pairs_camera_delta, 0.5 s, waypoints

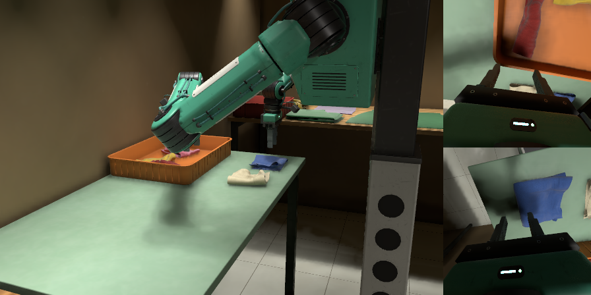R 197 -17 1684, 0 97 25, -37 24 -90, 46. L -101 -9 1454, 1 97 25, 35 -24 90, 73. Base. Camera 489, -1 -97 -26

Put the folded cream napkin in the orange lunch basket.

R: position x=+0 y=+0 z=+0 | L: position x=+83 y=+13 z=-36 rotation rx=+0.3 ry=-4.0 rz=-0.7 grip=-8 | base forward=-1 left=+0 turn_left=+0.0
